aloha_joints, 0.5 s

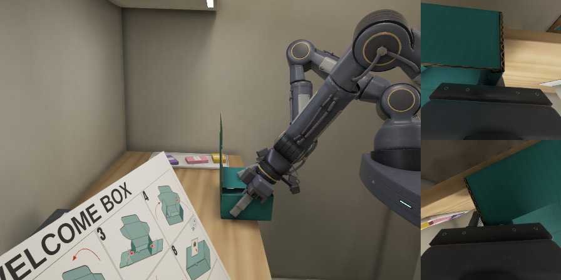R joints 26 57 5 123 -16 -64 -6, 526 -241 853, 90 7 -43, 8 94 32, 35. L joints -23 68 4 91 74 -32 -67, 573 -42 828, 59 -5 -81, 9 100 1, 9. Torso joints 551. Base. Camera 708 711 1222, -8 -96 -26, -100 7 4
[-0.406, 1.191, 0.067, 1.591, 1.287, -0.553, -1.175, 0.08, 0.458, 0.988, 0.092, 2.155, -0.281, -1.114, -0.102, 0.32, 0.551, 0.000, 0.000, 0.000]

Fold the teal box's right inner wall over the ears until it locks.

[-0.406, 1.190, 0.070, 1.590, 1.293, -0.549, -1.179, 0.04, 0.229, 0.852, -0.017, 2.100, 0.049, -0.673, -0.300, 0.30, 0.550, 0.000, 0.000, 0.000]
